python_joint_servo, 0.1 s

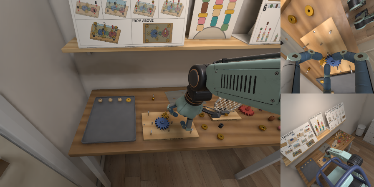R joints -2 -10 117 -1 48 -116, 413 14 87, 19 0 -98, -48 87 -9, 29, tips 0 -22 132, 20 12 132, -20 11 132. Torso joints 28. Base. Head -3 42. Camera 105 206 518, 74 -4 -67, -5 -100 0
arm.servo_j([-0.043, -0.172, 2.040, -0.023, 0.837, -2.033])
arm.gripper.move(0.029)
arm.move_thumb(0.000, -0.022, 0.132)
arm.move_index(0.020, 0.012, 0.132)
arm.move_middle(-0.020, 0.011, 0.132)
torso.move(0.028)
base.move(0.000, 0.000, 0.000)
head.move(-0.051, 0.733)

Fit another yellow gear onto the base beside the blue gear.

arm.servo_j([-0.042, -0.172, 2.040, -0.021, 0.837, -2.035])
arm.gripper.move(0.030)
arm.move_index(0.019, 0.012, 0.132)
base.move(-0.001, -0.028, 0.001)
